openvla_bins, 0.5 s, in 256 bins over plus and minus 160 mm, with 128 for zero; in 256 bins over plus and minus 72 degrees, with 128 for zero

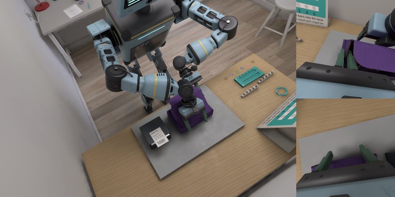R 242 127 957, 38 83 42, -87 48 -15, 84. L 274 -12 1019, 51 85 -14, -86 49 -14, 10. Base. Camera 975, -17 -54 -82

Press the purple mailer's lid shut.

128 128 130 128 128 128 194 126 125 129 128 128 128 52 128 128 128
